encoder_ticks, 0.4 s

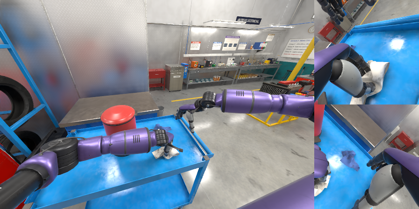R joints 95 68 -104 112 -118 50 -136, 757 -460 1151, 0 0 -100, 98 20 0, 168, tips 26 -19 216, 37 182 218, 7 183 219, -22 184 213, -49 181 180. L joints 70 -4 -98 82 37 -62 65, 663 -275 969, 0 0 -100, -82 57 0, 36, tips 27 -49 218, 37 -109 220, 7 -114 220, -22 -110 213, -48 -112 191. Torso joints 691. Camera 124 -25 1754, 84 -24 -49, -27 -96 0
3127,2822,863,3322,709,2618,498,168,26,-19,216,37,182,218,7,183,219,-22,184,213,-49,181,180,2850,2004,937,2976,2467,1343,2786,36,27,-49,218,37,-109,220,7,-114,220,-22,-110,213,-48,-112,191,691

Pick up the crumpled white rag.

3127,2822,863,3322,709,2617,498,111,136,113,174,44,241,182,7,243,200,-26,222,197,-57,191,174,2850,2004,936,2976,2467,1343,2786,18,27,-59,218,37,-99,220,7,-104,220,-22,-102,213,-48,-104,191,691
